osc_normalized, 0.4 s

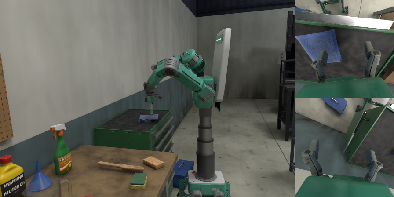R 467 -400 272, 0 0 -100, 0 100 0, 116. L 443 202 160, -5 -6 -100, -11 99 -6, 95. Base. Camera 213 2010 594, 14 -97 -17, -99 -13 -5

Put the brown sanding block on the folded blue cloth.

[0.000, -0.005, -0.002, 0.000, 0.000, 0.000, -0.99, -0.003, -0.002, 0.004, 0.027, 0.005, -0.014, -0.64, 0.000, 0.000, 0.000]
